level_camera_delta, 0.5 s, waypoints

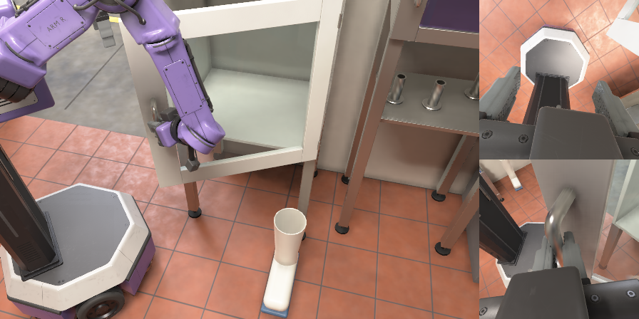R -218 664 760, -63 45 64, 71 1 70, 14. L -364 526 968, 1 100 0, 46 0 -89, 94. Camera 1449, -1 72 69, 100 2 0

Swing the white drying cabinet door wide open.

R558500380500476499486 L500500500
